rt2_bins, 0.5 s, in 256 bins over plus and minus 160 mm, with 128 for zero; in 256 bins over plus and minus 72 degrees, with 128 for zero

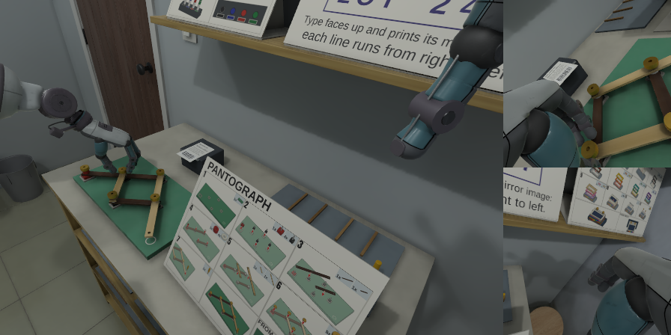R 590 -99 522, 0 -1 -100, 87 -50 0, 119, tips 21 -14 152, 30 130 154, 6 130 155. L 411 691 69, 0 0 -100, -98 22 0, 28, tips 22 -34 153, 34 -82 155, 9 -82 154. Base. Camera 334 -136 609, 48 66 -58, 83 -56 6

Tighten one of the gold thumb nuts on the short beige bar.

0 128 128 128 128 128 128 0 128 128 128 128 128 128 128 128 128 128 128 128 128 128 128 220 128 122 127 127 132 127 128 132 127 128 128 128
